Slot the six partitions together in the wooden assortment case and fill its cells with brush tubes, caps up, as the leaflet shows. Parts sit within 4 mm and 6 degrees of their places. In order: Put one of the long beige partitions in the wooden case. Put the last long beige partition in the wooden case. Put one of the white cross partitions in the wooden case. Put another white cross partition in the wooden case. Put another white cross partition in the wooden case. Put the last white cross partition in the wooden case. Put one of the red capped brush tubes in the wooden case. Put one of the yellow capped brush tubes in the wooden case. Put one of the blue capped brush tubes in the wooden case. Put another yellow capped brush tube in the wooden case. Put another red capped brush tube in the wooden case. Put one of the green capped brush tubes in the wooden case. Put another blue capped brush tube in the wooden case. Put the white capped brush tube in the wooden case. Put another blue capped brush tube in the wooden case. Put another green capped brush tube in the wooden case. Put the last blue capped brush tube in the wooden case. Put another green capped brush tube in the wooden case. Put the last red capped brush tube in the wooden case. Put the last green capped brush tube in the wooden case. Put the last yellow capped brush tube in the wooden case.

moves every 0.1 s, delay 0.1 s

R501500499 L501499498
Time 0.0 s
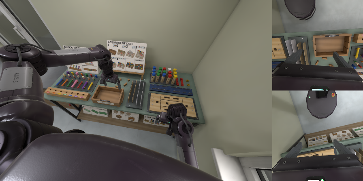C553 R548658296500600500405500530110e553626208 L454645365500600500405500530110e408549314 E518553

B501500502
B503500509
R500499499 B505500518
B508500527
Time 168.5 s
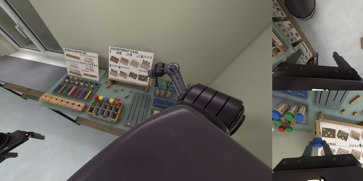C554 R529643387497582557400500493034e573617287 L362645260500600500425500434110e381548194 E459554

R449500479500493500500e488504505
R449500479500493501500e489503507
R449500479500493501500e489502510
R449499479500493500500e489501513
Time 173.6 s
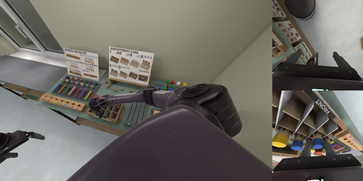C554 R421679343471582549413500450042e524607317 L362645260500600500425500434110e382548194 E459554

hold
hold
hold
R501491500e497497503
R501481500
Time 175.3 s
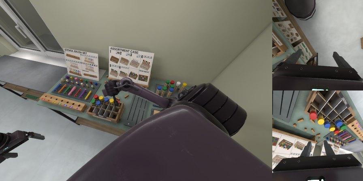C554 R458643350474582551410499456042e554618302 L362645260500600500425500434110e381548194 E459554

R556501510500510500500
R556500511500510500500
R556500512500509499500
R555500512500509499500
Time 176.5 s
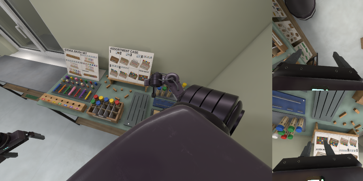C554 R533643370498583556400500497042e577616270 L362645261500600500425500434110e381548195 E459554

R552499519500509500500
R552499520500509500500e507496508
R552499520500509500500e511494510
R552499520500509499500e511495511
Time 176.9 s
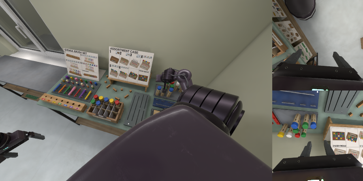C554 R553643377505583556400500509042e578616272 L361645261500600500425500434110e381548195 E459554

R551500520500509499500e510494513
R551501520500508500500e512492513
R550504521501506500500
R549509520501504499500
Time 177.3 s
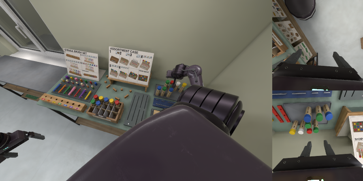C554 R578644388512583555403500523042e585611278 L361645261500600500425500434110e381548194 E459554

R546515519500503500500
R543522518
R537531516
R529539512
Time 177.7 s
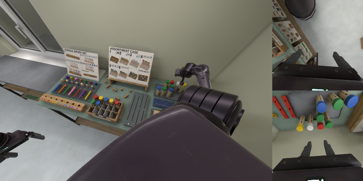C554 R598652397514583554403500526042e589606283 L361645261500600500425500434110e380548194 E459554

R518539506
R508533501501500499500
R502522499
R499512498
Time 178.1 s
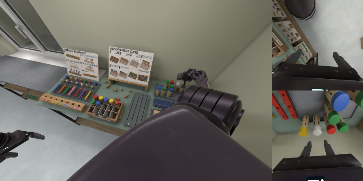C554 R605667400515583554403500526042e589606284 L361645260500600500425500434110e380548194 E459554

R499505498
hold
hold
hold
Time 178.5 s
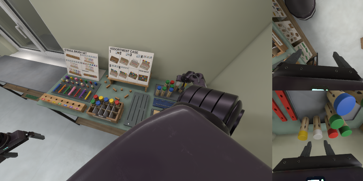C554 R605671400515582555403500526042e589606285 L361645260500600500425500434110e380548194 E459554

hold
hold
R498498498
hold
R499499498
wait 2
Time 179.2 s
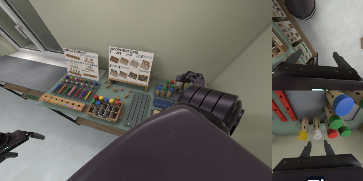C554 R605671400515583555403500526042e589606284 L361645261500600500425500434110e380548194 E459554

R500505499
R500511499
R500515499
R500517499e499499504
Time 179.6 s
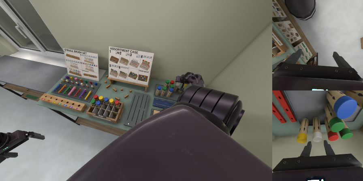C554 R604675400515583554403500526042e588607285 L361645261500600500425500434110e380548194 E459554

R500513498
R500507498
hold
hold
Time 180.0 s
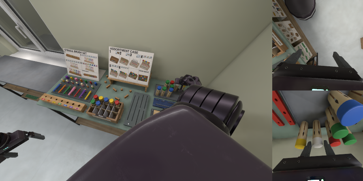C554 R604680400515583554403500526042e588607286 L361645260500600500425500434110e380548194 E459554

R500499499500500500489
hold
hold
hold
hold
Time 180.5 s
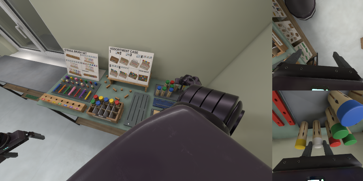C554 R605680400515583554403500526035e588607286 L361645261500600500425500434110e380548194 E459554

hold
R500499498500500500496
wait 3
R500491499
R500481499
R500467499
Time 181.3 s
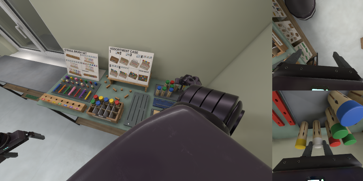C554 R604677400515583554403500526035e589606285 L361645260500600500425500434110e380548194 E459554

R499457497
R496451495
R493449491
R487452485e500501493
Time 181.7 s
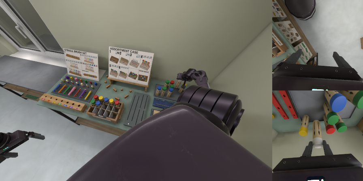C554 R603658399515583554403500526035e590606282 L361645260500600500425500434110e380548194 E459554

R479458478500499500500e497504490
R471472471500498500500e493509484
R465486465500497500500
R460494464500496501500
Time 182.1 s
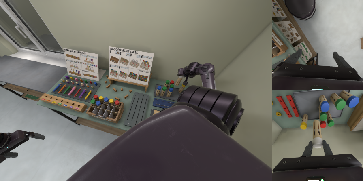C554 R593643388514582555403501524035e587609274 L361645260500600500425500434110e380548194 E459554

R457498467500494501500
R454501470500493500500
R452501473499492500500
R451500476499491501500
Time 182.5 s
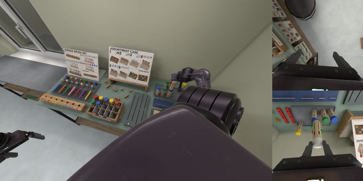C554 R574643374509582556401501515035e582613264 L361645261500600500425500434110e381548195 E459554

R450501478500492501500e493503488
R449501480500492500500e495502490
R450500481500492500500e494502494
R449499483500492501500e495502498
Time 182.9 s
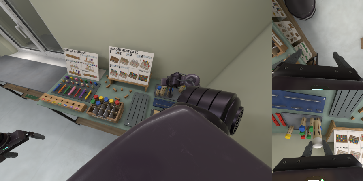C554 R551643365502582556400501503035e580614259 L361645261500600500425500434110e381548195 E459554

R449500484500492501500e499501502
R449500486500492500500
R449500486500492500500
R449500487500491501500
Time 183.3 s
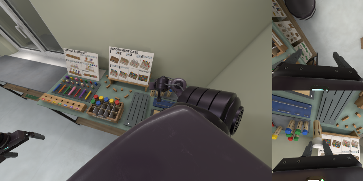C554 R531643359496583556400501492035e580614260 L361645261500600500425500434110e381548195 E459554

R448500488500491501500
R448500489500492501500
R448500489500492501500
R448500489500492500500
